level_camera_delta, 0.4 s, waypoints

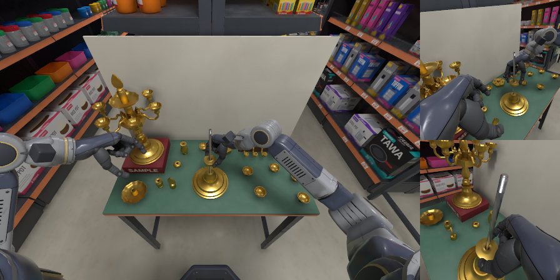R 4 502 373, -41 88 -23, -50 0 87, 27, tips 16 18 124, 14 74 125, 6 45 63, -10 42 56, -22 42 51. L -211 381 272, 53 85 -6, -40 18 -90, 42, tips 15 -8 125, 15 -86 126, 6 -43 74, -10 -40 66, -22 -39 59. Base. Head 0 47. Camera 672, 0 73 68, 100 0 0

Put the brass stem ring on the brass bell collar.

R500568500500500500485t502521496i503479495m500500500r500499501l500500500 Lt500500500i500499500m500500500r500500500l500500500
